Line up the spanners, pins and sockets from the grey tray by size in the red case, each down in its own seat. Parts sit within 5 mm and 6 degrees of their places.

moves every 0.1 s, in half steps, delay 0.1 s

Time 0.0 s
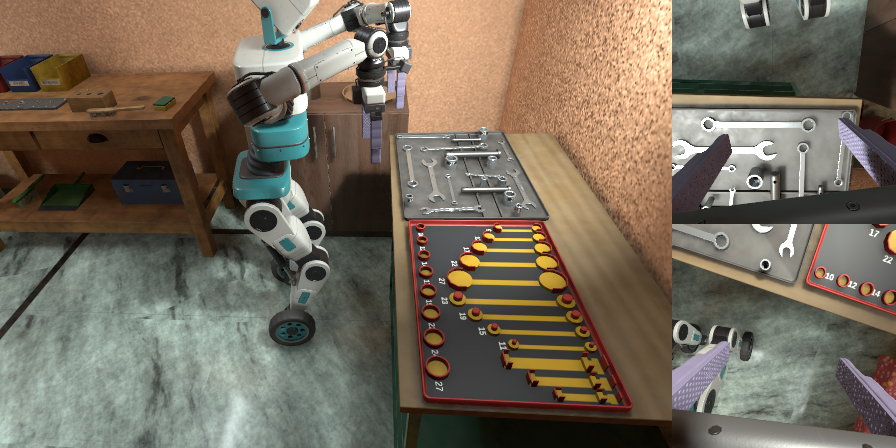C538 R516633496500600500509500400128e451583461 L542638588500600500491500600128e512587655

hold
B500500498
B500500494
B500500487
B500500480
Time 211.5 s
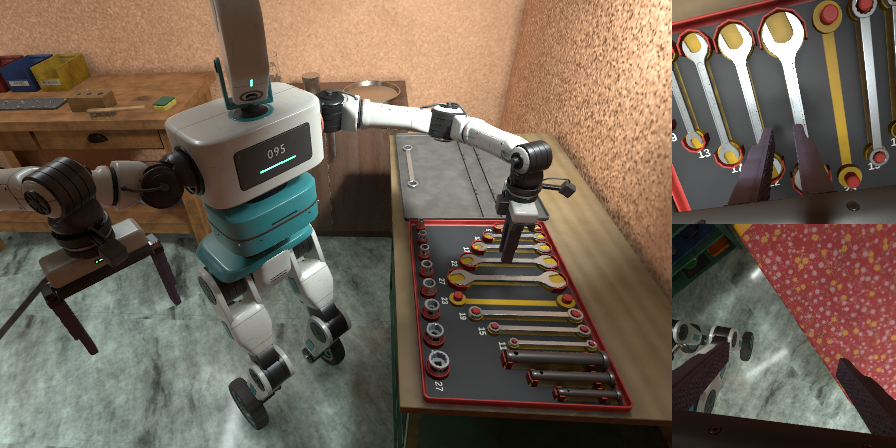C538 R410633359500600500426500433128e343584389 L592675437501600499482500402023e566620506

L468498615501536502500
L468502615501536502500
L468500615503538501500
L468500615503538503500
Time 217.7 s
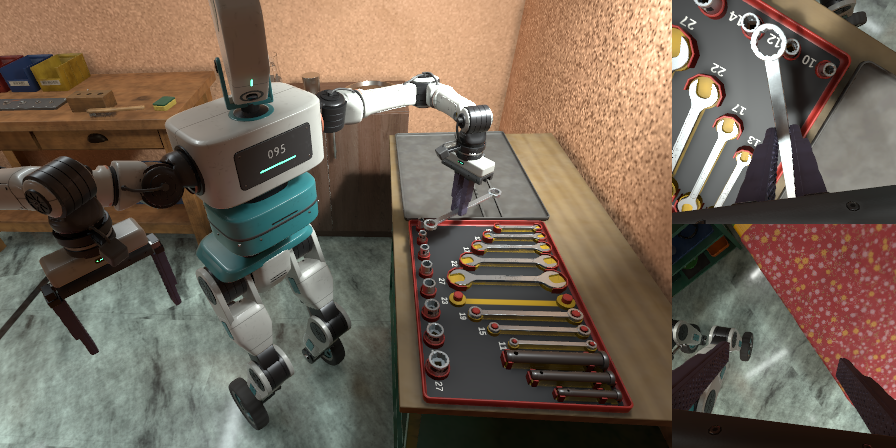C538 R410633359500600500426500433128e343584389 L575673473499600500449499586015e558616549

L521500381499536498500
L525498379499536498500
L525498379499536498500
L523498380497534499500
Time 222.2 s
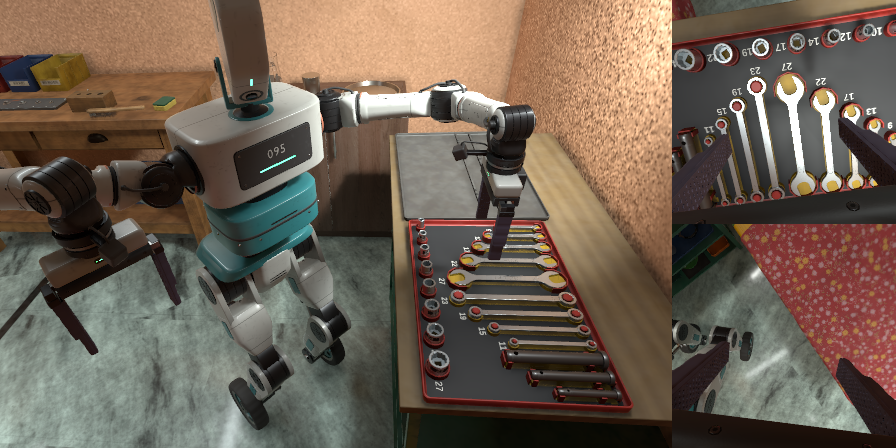C538 R410633359500600500426500433128e343584389 L575652425500600500508500600128e564604497

hold
L500500500
hold
hold
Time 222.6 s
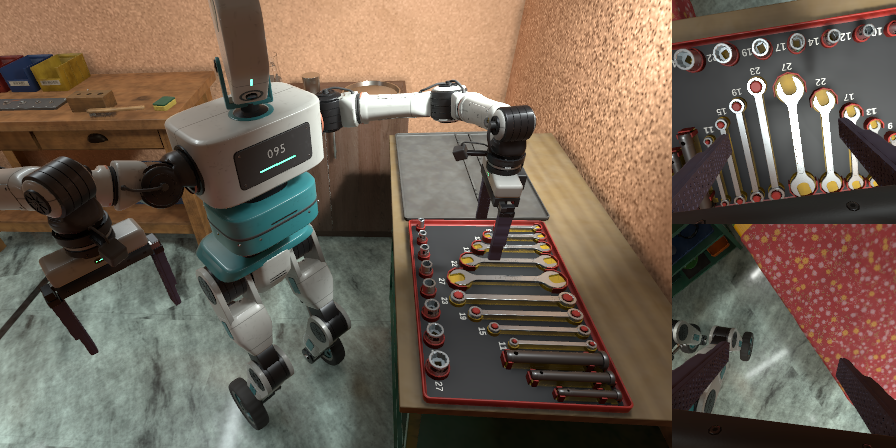C538 R410633359500600500426500433128e343584389 L575652425500600500508500600128e564604497

hold
hold
hold
hold
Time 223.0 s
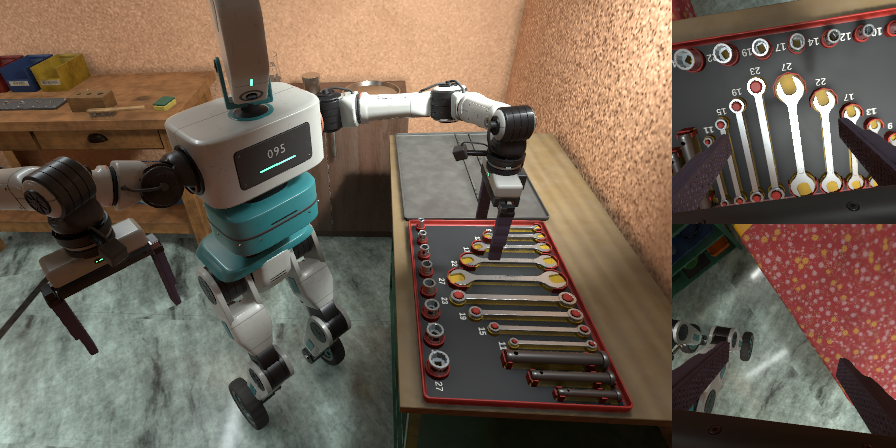C538 R410633359500600500426500433128e343584389 L575652425500600500508500600128e564604497

hold
hold
hold
hold
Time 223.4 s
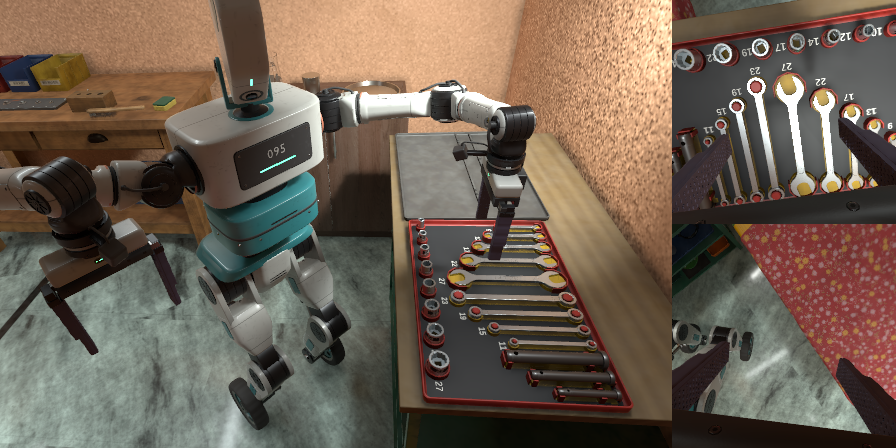C538 R410633359500600500426500433128e343584389 L575652425500600500508500600128e564604497

done
